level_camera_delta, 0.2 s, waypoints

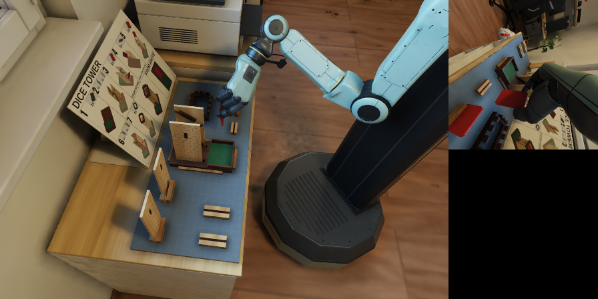R 12 679 614, -61 79 7, -11 0 -99, 28, tips 20 24 149, 20 88 150, 8 54 76, -14 51 67. Base. Camera 1527, 2 83 55, 100 -3 0

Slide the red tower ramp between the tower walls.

R459492504498500487485t501516497i502484497m500500500r500499500 B500500500
